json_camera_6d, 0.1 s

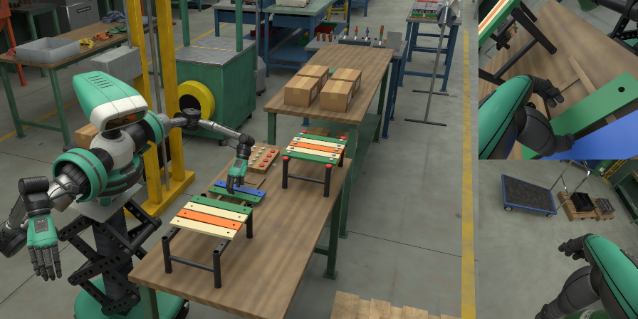R -518 287 1311, 2 87 49, 36 45 -82, 96, tips 15 -12 123, 21 106 124, 4 106 125, -13 107 122, -28 104 102. L -21 128 2098, 2 88 48, 43 -44 79, 50, tips 15 -14 124, 24 -79 125, 7 -80 125, -10 -40 66, -21 -39 59. Base. Camera 1179, -2 -88 -48
{"right": {"position": [-0.518, 0.287, 1.311], "rotation": [0.932, -0.193, 0.306, 0.362, 0.446, -0.819], "gripper": 0.096, "thumb": [0.015, -0.012, 0.123], "index": [0.021, 0.106, 0.124], "middle": [0.004, 0.106, 0.125], "ring": [-0.013, 0.107, 0.122], "little": [-0.028, 0.104, 0.102]}, "left": {"position": [-0.021, 0.128, 2.098], "rotation": [-0.903, -0.190, 0.386, 0.430, -0.440, 0.789], "gripper": 0.050, "thumb": [0.015, -0.014, 0.124], "index": [0.024, -0.079, 0.125], "middle": [0.007, -0.080, 0.125], "ring": [-0.010, -0.040, 0.066], "little": [-0.021, -0.039, 0.059]}, "base": [0.000, 0.000, 0.000]}

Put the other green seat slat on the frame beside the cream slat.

{"right": {"position": [-0.518, 0.287, 1.311], "rotation": [0.932, -0.193, 0.306, 0.362, 0.446, -0.819], "gripper": 0.096, "thumb": [0.015, -0.012, 0.123], "index": [0.021, 0.106, 0.124], "middle": [0.004, 0.106, 0.125], "ring": [-0.013, 0.107, 0.122], "little": [-0.028, 0.104, 0.102]}, "left": {"position": [-0.023, 0.138, 2.100], "rotation": [-0.905, -0.189, 0.382, 0.426, -0.441, 0.790], "gripper": 0.051, "thumb": [0.015, -0.014, 0.124], "index": [0.024, -0.080, 0.125], "middle": [0.007, -0.080, 0.125], "ring": [-0.010, -0.041, 0.065], "little": [-0.022, -0.039, 0.059]}, "base": [0.000, 0.000, 0.000]}
